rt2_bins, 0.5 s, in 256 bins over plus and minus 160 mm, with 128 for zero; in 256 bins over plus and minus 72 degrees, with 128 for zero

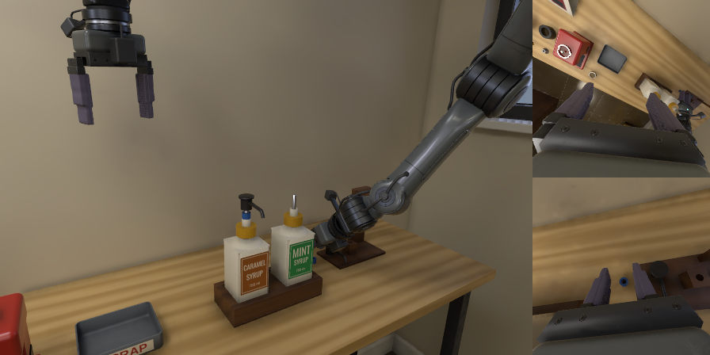R 500 -74 53, 69 20 -69, 27 -96 0, 40. L 326 369 429, 4 0 -100, 59 -81 2, 94. Base. Camera -289 283 485, 93 -26 -27, -26 -97 2

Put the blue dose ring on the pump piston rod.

0 129 128 104 128 128 128 146 128 128 128 128 128 128 0 128 128 128
